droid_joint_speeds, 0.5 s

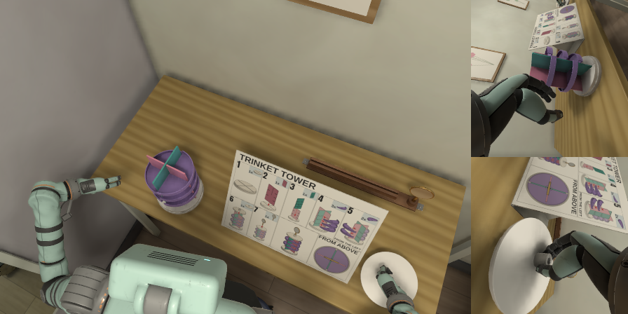R joints 4 8 66 128 100 -125 -46, 303 -499 80, 43 -39 -81, 73 68 6, 18, tips 15 23 104, 19 55 106, 5 52 105. L joints -1 38 42 123 123 -102 -39, 379 393 171, 57 -6 -82, -32 90 -29, 26, tips 13 -20 105, 20 -58 106, 5 -59 105. Torso joints 233. Base. Camera 47 -168 1222, 43 17 -89, 24 -97 -6

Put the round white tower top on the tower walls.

[-0.23, 0.90, -0.03, 0.07, 0.79, 0.03, 0.67, 0.96, 0.000, 0.000, 0.000, 0.000, 0.000, 0.000, 0.000, 0.000, 0.000, 0.00, 0.00, 0.00, 0.00, 0.00, 0.00, 0.00, 0.68, 0.000, 0.000, 0.000, 0.000, 0.000, 0.000, 0.000, 0.000, 0.000, 0.000, 0.000, 0.000, 0.000]
